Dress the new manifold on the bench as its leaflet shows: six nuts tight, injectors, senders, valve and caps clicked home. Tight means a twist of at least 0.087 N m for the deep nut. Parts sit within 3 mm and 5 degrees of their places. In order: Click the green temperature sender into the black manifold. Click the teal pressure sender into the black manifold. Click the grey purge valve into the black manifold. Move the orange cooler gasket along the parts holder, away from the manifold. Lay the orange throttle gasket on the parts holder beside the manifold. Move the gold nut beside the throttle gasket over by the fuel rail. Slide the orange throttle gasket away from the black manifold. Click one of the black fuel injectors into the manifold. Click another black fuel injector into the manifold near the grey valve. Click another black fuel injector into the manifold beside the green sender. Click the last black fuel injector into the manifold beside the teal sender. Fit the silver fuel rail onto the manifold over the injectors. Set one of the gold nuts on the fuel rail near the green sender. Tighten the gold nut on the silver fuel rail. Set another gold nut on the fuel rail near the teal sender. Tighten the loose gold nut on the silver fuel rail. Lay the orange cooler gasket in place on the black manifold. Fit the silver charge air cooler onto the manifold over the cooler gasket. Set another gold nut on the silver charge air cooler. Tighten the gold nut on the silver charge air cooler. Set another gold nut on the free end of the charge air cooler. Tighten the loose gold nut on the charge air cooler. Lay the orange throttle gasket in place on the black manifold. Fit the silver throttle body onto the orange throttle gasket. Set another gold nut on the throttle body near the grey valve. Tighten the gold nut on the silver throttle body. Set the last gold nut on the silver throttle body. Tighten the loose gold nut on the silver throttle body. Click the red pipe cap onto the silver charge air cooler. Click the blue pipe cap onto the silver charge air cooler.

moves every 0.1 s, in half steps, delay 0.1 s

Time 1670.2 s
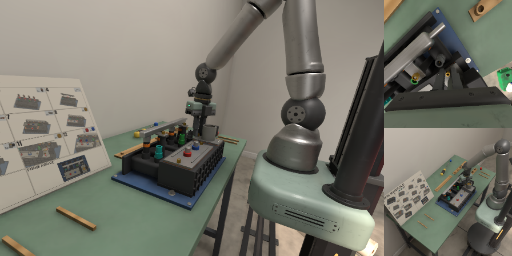C515 R512557426500600500580500560015e566428408

R498498500500402500500
R499500498500400500500e507502516
R499500496500398500500
R500500498500406500485
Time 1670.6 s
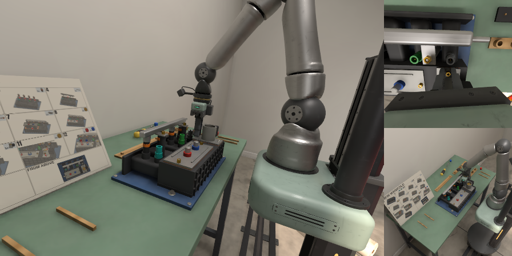C515 R512557426500600500519500598015e567428410

R500500498500442500500
R500500500500480500500
hold
R500500500500508500500
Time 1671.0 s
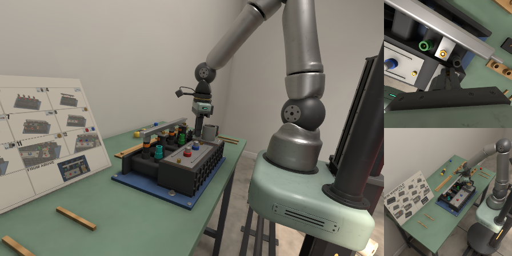C515 R512557426500600500483500598009e568429412

R500500502500544500500
R501500502500580500500
R501500502500596500500
R501500502500600500500
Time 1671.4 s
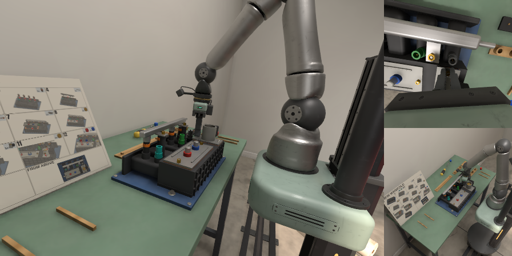C515 R512557426500600500523500597009e568428410

R501500502500602500500
R501502502500594500510
R502500500500558500506
hold
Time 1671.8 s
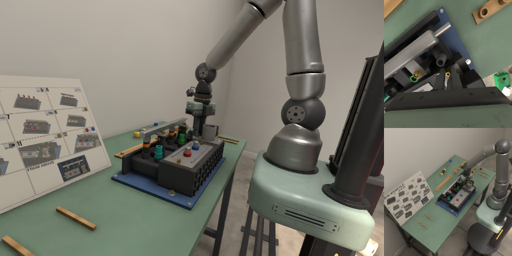C515 R512557426500600500581500559019e566428408

R500500500500504500500
R500502500500494500500
R498500500500456500500
R498500500500418500500
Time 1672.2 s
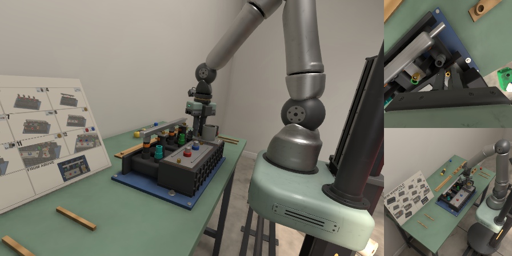C515 R512557426500600500580500561015e566428408

R498500500500402500500
R499500498500398500500e507502516
R499500496500400500500
R500500498500406500485
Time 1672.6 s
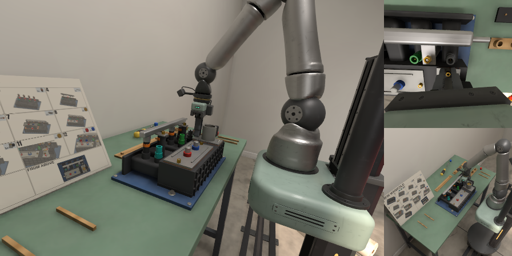C515 R512557426500600500518500598015e567428410

R500500498500442500500
R500500500500480500500
R500500500
hold
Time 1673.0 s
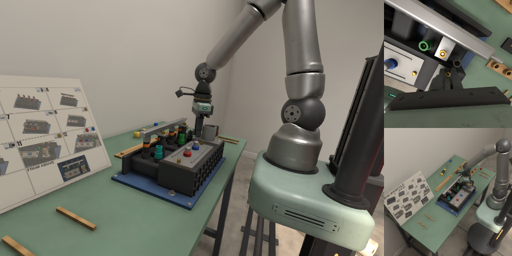C515 R512557426500600500483500598015e568429412

hold
hold
hold
R500500500500508500500
R500500502500542500500
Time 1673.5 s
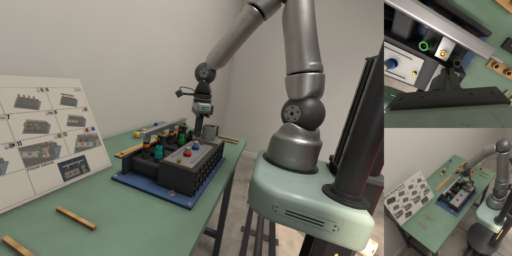C515 R512557426500600500483500599009e568429412

R501500502500580500500
R501500502500598500500
R501500502500600498500
R501500502500600498500
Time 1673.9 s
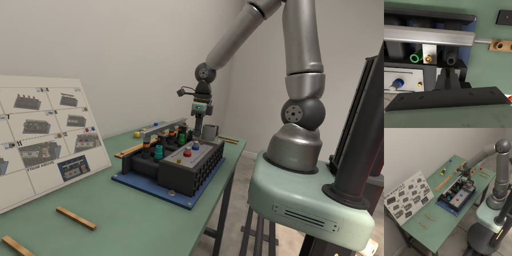C515 R512557426500600500533500594009e567428410

R501500502500594500510
R502500500500558500506
R500500500500520500500
hold
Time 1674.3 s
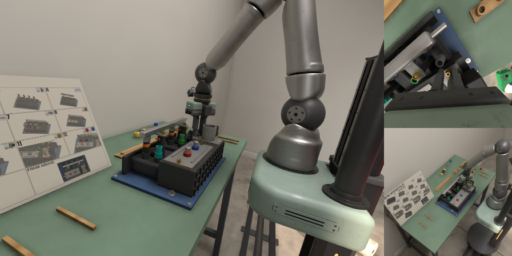C515 R512557426500600500582500557015e566428408

R500500500500492500500
R500500500500456500500
R498500500500420500500
R499500498500402500500e507502516
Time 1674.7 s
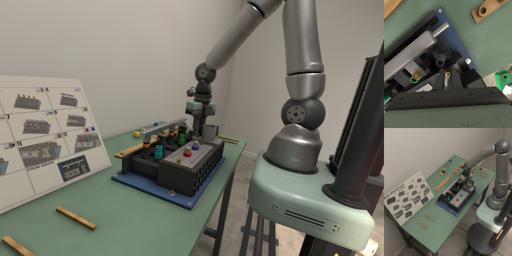C515 R512557426500600500575500567015e566428408

R499500498500400500500
R500500498500400500500
R500500498500406500485
R500500498500440500500
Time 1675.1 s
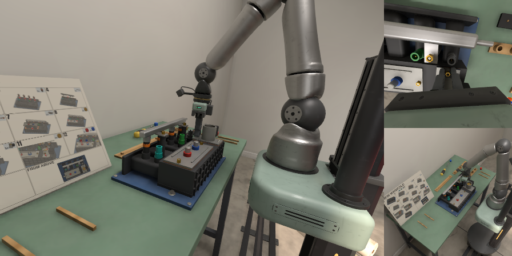C515 R512557426500600500509500600015e568429411

hold
hold
hold
hold
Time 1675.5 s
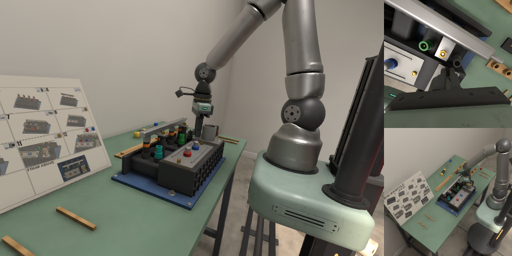C515 R512557426500600500483500599009e568429412

R500502502500542500500
R500502502500586500500
R501502502500600500500
R501502502500600500500
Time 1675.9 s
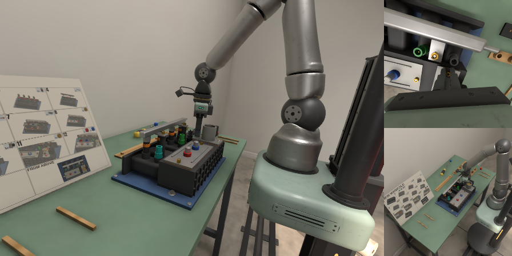C515 R512557426500600500514500599009e567429411

R501502502500602500500
R501502502500596500510
R501502502500560500506
hold
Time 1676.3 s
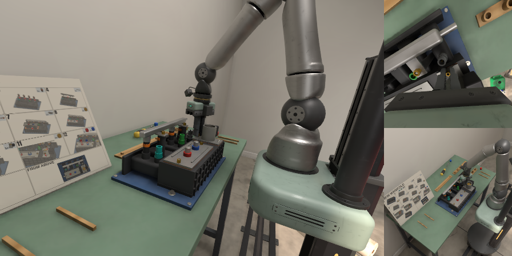C515 R512557426500600500578500563019e566428408

R500500500
R500498500500492500500
R499500498500458500500
R499500498500420500500
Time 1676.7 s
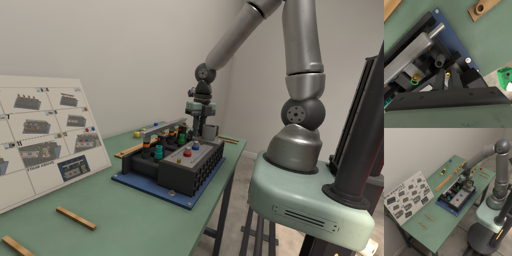C515 R512557426500600500582500558015e566428408

R499500498500402500500
R499500498500400500500e507502516
R499500498500398500500
R500500500500406500485
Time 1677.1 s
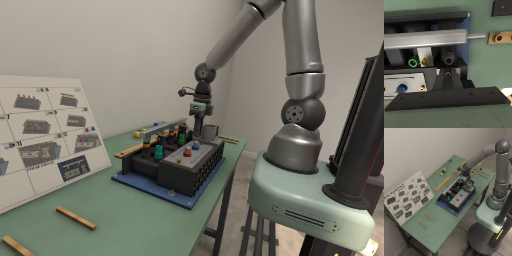C515 R512557426500600500528500596015e567429410

R500500498500442500500
R500500498500480500500
hold
hold
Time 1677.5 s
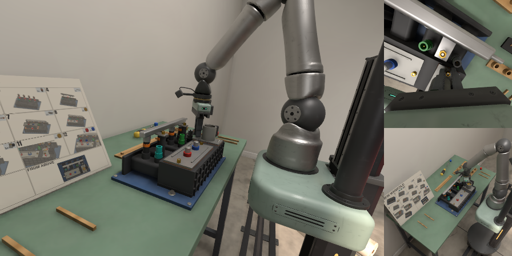C515 R512557426500600500483500599015e568429412

hold
R500500500500508500500
R500500502500542500500
R500500502500580500500
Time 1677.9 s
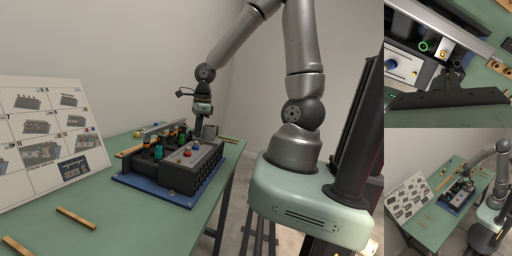C515 R512557426500600500485500599009e568429412

R501500502500598500500
R501500502500600500500
R501500502500602500500
R501500502500594500510
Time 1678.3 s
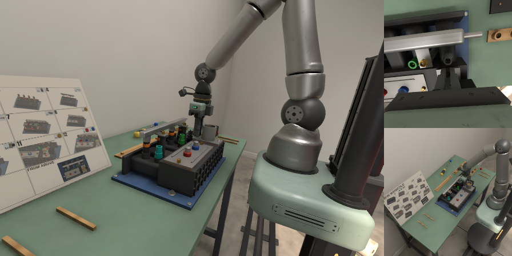C515 R512557426500600500550500587009e567428409

R502500500500558500506
R500500500500520500500
hold
hold
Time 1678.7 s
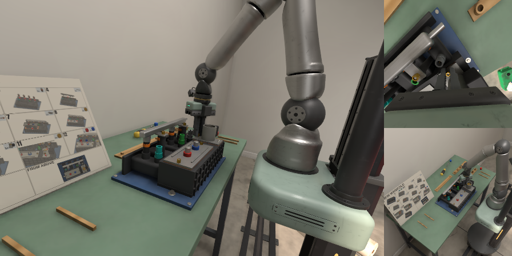C515 R512557426500600500583500556015e566428408

hold
R500500500500494500500
R500500500500458500500
R498500500500418500500
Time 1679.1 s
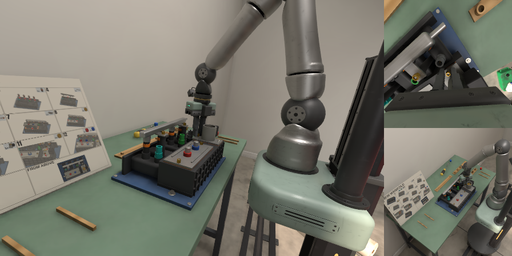C515 R512557426500600500580500561015e566428408

R499500498500402500500
R499500498500400500500e506502518
R500500498500400500500
R500500498500406500485
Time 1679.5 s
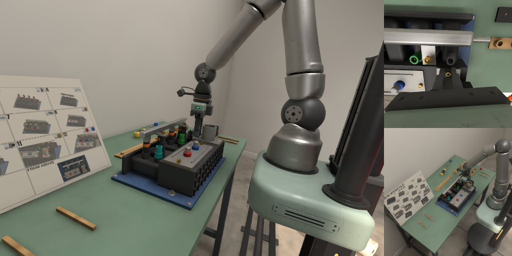C515 R512557426500600500519500598015e567429410

R500502498500440500500
R500500500
hold
R500500500500508500500
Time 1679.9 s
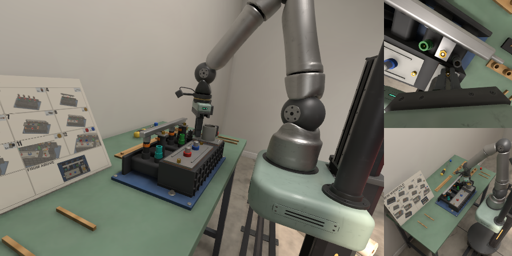C515 R512557426500600500483500598009e568429412

R500500502500544500500
R500502502500580500500
R501502502500598500500
R501502502500602500500
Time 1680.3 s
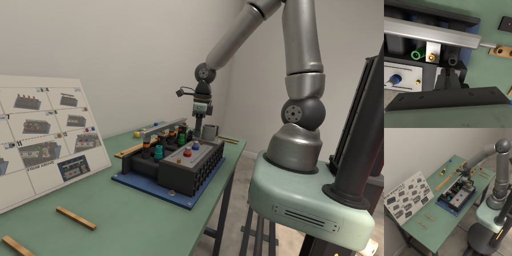C515 R512557426500600500523500597009e567429411

R501502502500600500500
R501502502500594500510
R501502502500558500506
R500500500500514500500
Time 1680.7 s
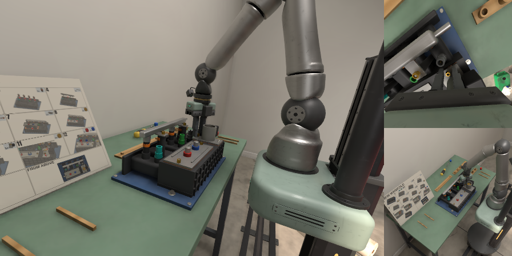C515 R512557426500600500581500558019e566428408

R498498500500460500500
R498500500500418500500
R499500498500402500500
R499500496500400500500
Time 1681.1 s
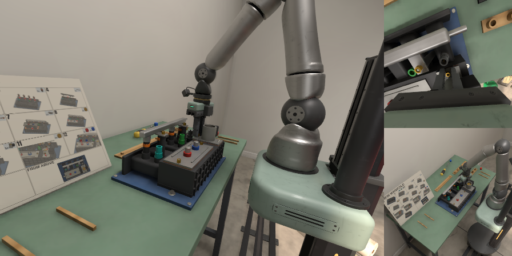C515 R512557426500600500554500584015e566428409

R500500498500398500500e506502518
R500500498500404500485
R500500498500442500500
R500500498500480500500
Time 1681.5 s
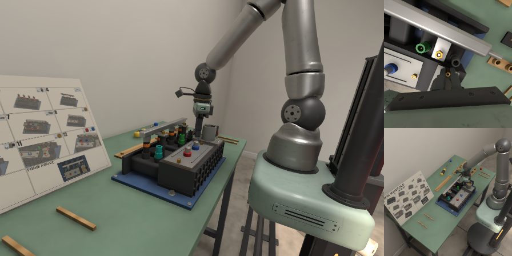C515 R512557426500600500486500599009e568429412

hold
R500500500500508500500
R500500502500544500500
R500500502500582500500
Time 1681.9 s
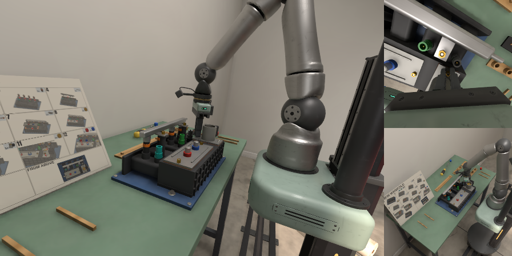C515 R512557426500600500489500599009e568429412

R500500502500598500500
R501502502500600500500
R501502502500600500500
R501502502500594500510
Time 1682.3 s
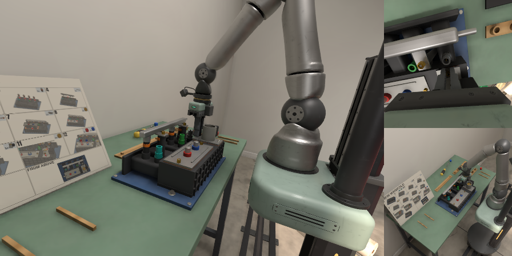C515 R512557426500600500558500581009e567428409

R501500502500560500506
R500500500500514500500
R498500500500460500500
R498500500500418500500
